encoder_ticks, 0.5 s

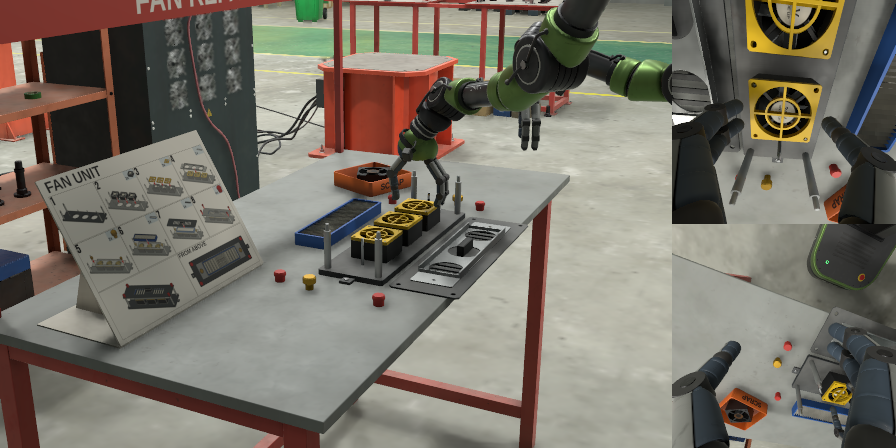R joints 11 -11 116 -32 -80 -127, 410 -345 177, 0 0 -100, -42 91 0, 97, tips 0 -58 146, 12 56 147, -12 57 147. L joints -37 29 47 -32 -47 -127, 582 -106 77, 0 0 -100, 100 0 0, 87, tips 0 51 145, 12 -52 147, -12 -53 147. Torso joints 836. Base. Camera -132 1615 647, 45 -83 -32, -88 -47 -1
2178,1919,3365,1688,1140,598,97,0,-58,146,12,56,147,-12,57,147,1625,2378,2588,1687,1510,603,87,0,51,145,12,-52,147,-12,-53,147,836,0,0,2048

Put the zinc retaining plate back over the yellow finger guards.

2178,1919,3365,1688,1140,598,98,0,-58,145,12,56,147,-12,57,147,1625,2366,2632,1702,1482,580,96,0,58,145,12,-57,147,-12,-55,147,836,0,0,2048
